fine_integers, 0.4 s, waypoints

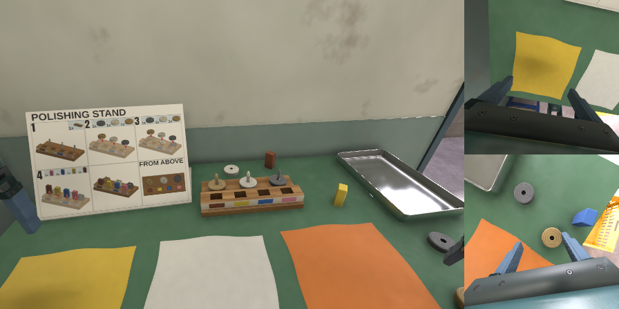R 286 -479 86, 24 -26 -94, -72 -69 0, 77. L 368 333 209, -1 0 -100, 1 -100 0, 110. Base. Head -6 31. Camera 118 -9 468, 85 -9 -52, -10 -99 0
28589,-47875,8590,27201,-11605,4883,7685,36799,33282,20931,31402,108,-93,11000,0,0,0,-1008,5493

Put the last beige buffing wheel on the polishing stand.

27030,-49425,6621,26949,-12057,4836,7685,36813,33250,20926,31406,107,-92,11000,-35,-17,1,-1003,5510
